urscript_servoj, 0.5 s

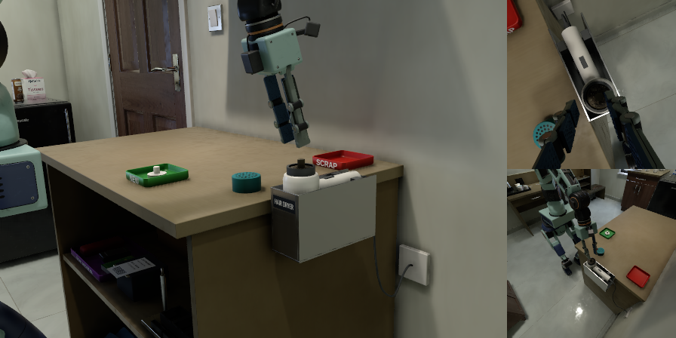R joints 41 26 35 113 -27 32 20, 534 -110 127, 27 -4 -96, -17 -98 0, 40. Torso joints 328. Base. Camera -54 -779 271, 58 78 -23, 80 -60 -4
servoj([0.7232, 0.4600, 0.6049, 1.9701, -0.4765, 0.5517, 0.3509])
rq_move(181)
set_torso([0.328])
set_base([0.000, 0.000, 0.0000])

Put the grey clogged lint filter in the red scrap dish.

servoj([0.7227, 0.4593, 0.6008, 1.9668, -0.5164, 0.5532, 0.4253])
set_torso([0.327])
